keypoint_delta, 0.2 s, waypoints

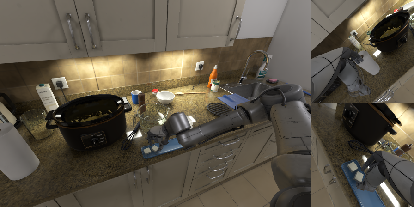R 0 555 472, 0 100 0, -77 0 64, 23, tips 14 23 134, 16 78 135, 7 47 79, -11 44 70. L -559 266 217, 0 100 0, 20 0 -98, 89, tips 10 1 134, 25 -103 135, 7 -104 135, -11 -104 131. Base. Camera 1497, 0 53 85, 100 0 0

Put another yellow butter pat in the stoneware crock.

R500511500504500497497500503t500501500i500499500m500500501r500500501 L500500500499499504501500495t500500500i500500500m500500500r500500500 B500500500
